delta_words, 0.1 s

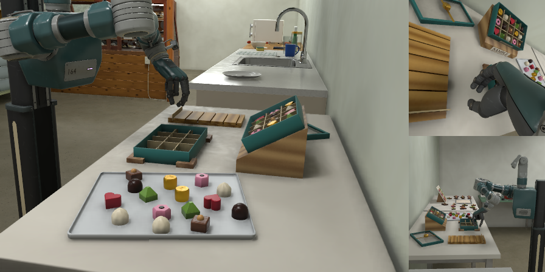R -82 269 1275, 1 100 0, 78 -1 -62, 20, tips 15 29 124, 24 64 125, 6 64 125, -10 41 66, -21 39 60. Base. Camera 352, 1 29 96, 100 -3 0

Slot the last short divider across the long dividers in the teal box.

R left 1 down 2 away 38 ccw 10 open 1t500499500i500501500m500500500r500500500l500500500
